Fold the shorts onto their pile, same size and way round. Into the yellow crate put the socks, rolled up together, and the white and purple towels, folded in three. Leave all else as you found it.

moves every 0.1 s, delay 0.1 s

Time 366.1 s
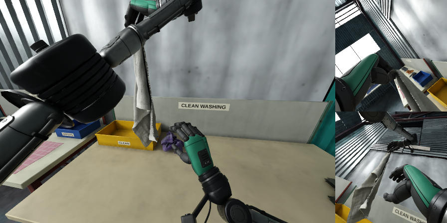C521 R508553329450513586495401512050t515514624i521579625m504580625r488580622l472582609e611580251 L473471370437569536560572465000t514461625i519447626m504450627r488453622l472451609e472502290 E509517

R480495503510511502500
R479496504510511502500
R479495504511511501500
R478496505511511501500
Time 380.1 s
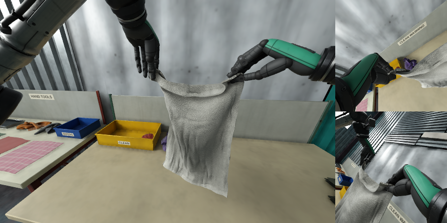C521 R549502328442553562464415539000t515536626i522551626m504548626r488547622l472549609e629521222 L492502339503598519486520403000t515462625i519447626m504451626r488453622l472451609e420511292 E509517

hold
hold
hold
hold
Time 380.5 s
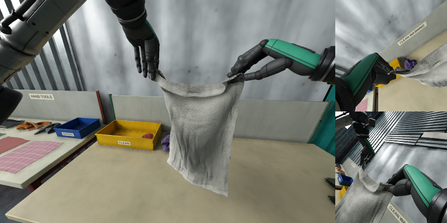C521 R549502328442553562464415539000t515536626i522551626m504548626r488547622l472549609e629521222 L492502339503598519486520403000t515462625i519447626m504451626r488453622l472451609e420511292 E509517

hold
hold
hold
hold
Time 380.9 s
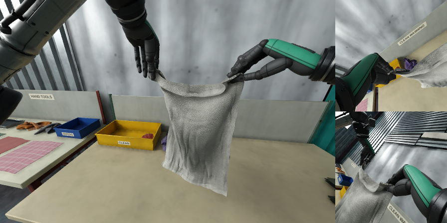C521 R549502328442553562464415539000t515536626i522551626m504548626r488547622l472549609e629521222 L492502339503598520486520403000t515462625i519447626m504451626r488453622l472451609e420511292 E509517

hold
hold
hold
hold
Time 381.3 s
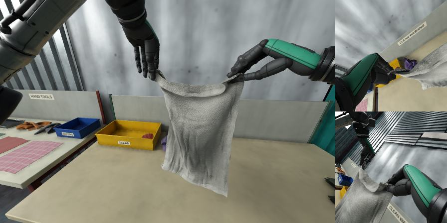C521 R549502328442553562464415539000t515536626i522551626m504548626r488547622l472549609e629521222 L492502339503598520486520403000t515462625i519447626m504451626r488453622l472451609e420511292 E509517

hold
hold
hold
hold
